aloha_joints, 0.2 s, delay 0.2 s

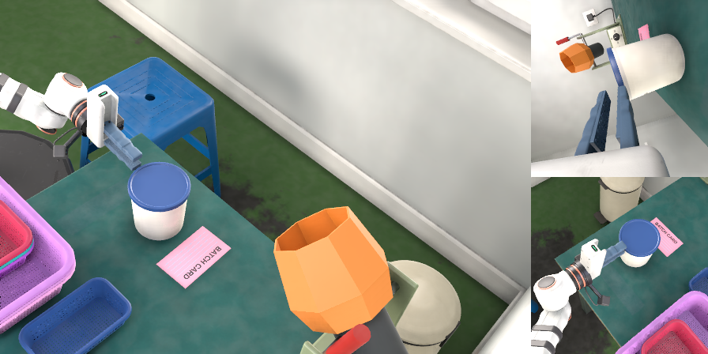R joints -4 20 66 -90 -40 33, 469 -432 115, 70 -71 -14, -9 10 -99, 17. Torso joints 817. Camera 565 -1288 1059, 12 66 -74, 99 -4 13
[-0.074, 0.346, 1.153, -1.564, -0.690, 0.582, 0.17, 0.817]

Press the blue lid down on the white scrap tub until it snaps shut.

[-0.032, 0.377, 1.434, -0.766, -0.747, -0.201, 0.00, 0.817]
